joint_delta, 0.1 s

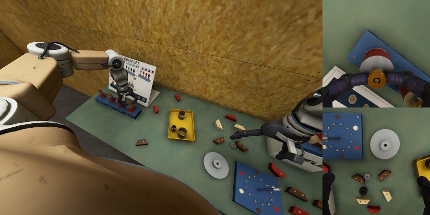R joints 108 28 -99 112 -84 14 84, 356 -201 262, 0 0 -100, 0 100 0, 126, tips 0 -74 146, 0 74 147. L joints 84 54 -105 80 -70 0 67, 395 443 99, 0 0 -100, -65 76 0, 20, tips 0 19 129, 0 -17 130. Torso joints 639. Base. Head 28 51. Camera 84 37 652, 55 29 -78, 47 -88 0

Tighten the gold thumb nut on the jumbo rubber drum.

L518496468500515514241485t500492496i500514493 B500500500
